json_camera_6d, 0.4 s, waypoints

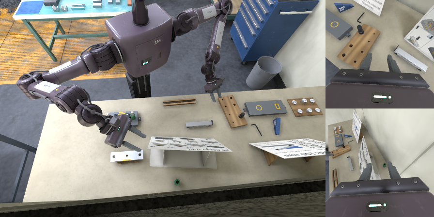R -87 131 632, 75 52 41, -29 82 -50, 46. L 361 -68 1091, 40 82 41, -79 53 -30, 45. Base. Camera 1922, 2 -48 -88
{"right": {"position": [-0.087, 0.131, 0.632], "rotation": [0.593, -0.251, -0.765, -0.292, 0.818, -0.495], "gripper": 0.046}, "left": {"position": [0.361, -0.068, 1.091], "rotation": [0.463, 0.202, -0.863, -0.793, 0.529, -0.302], "gripper": 0.045}, "base": [0.000, 0.000, 0.000]}

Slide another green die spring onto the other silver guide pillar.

{"right": {"position": [-0.131, 0.204, 0.687], "rotation": [0.530, -0.210, -0.822, -0.423, 0.775, -0.470], "gripper": 0.046}, "left": {"position": [0.361, -0.068, 1.091], "rotation": [0.463, 0.202, -0.863, -0.793, 0.530, -0.302], "gripper": 0.045}, "base": [0.000, 0.000, 0.000]}
